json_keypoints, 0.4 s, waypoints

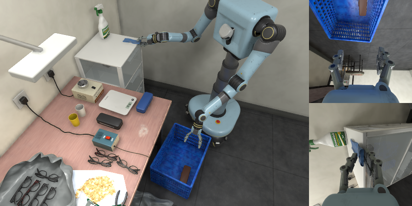R 542 -500 889, 62 -69 -38, -26 28 -93, 19. L 521 312 503, 37 29 -88, -62 78 -1, 88. Camera 1113 885 1840, -30 -59 -75, -89 46 -1
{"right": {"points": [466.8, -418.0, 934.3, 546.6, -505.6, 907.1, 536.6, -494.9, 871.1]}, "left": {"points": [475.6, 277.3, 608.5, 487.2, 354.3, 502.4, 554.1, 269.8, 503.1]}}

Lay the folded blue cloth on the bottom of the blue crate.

{"right": {"points": [462.3, -415.3, 933.8, 541.6, -502.4, 904.5, 532.4, -492.6, 872.0]}, "left": {"points": [475.6, 277.3, 608.4, 487.2, 354.2, 502.3, 554.1, 269.8, 503.1]}}
